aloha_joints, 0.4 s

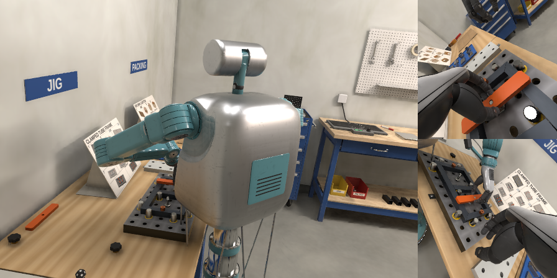R joints 56 68 -70 117 89 -50 -29, 382 -220 168, 0 0 -100, 34 94 0, 27, tips 15 26 124, 24 68 125, 6 68 125. L joints 58 29 -92 114 26 -60 52, 366 5 84, -1 0 -100, -73 69 1, 25, tips 16 -27 124, 24 -67 126, 7 -67 125. Torso joints 429. Base. Camera -749 749 733, 74 -60 -30, -61 -79 10
[1.006, 0.510, -1.605, 1.991, 0.460, -1.049, 0.910, 0.26, 0.016, -0.027, 0.124, 0.024, -0.067, 0.126, 0.007, -0.067, 0.125, 0.981, 1.183, -1.220, 2.043, 1.554, -0.870, -0.512, 0.28, 0.015, 0.026, 0.124, 0.024, 0.068, 0.125, 0.006, 0.068, 0.125, 0.429, 0.000, 0.000, 0.000]

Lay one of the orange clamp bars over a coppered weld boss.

[0.993, 0.508, -1.609, 1.975, 0.445, -1.035, 0.908, 0.10, 0.018, -0.045, 0.119, 0.022, -0.055, 0.123, 0.006, -0.060, 0.122, 0.980, 1.184, -1.220, 2.044, 1.554, -0.869, -0.512, 0.28, 0.015, 0.025, 0.124, 0.024, 0.068, 0.125, 0.006, 0.068, 0.125, 0.429, 0.000, 0.000, 0.000]
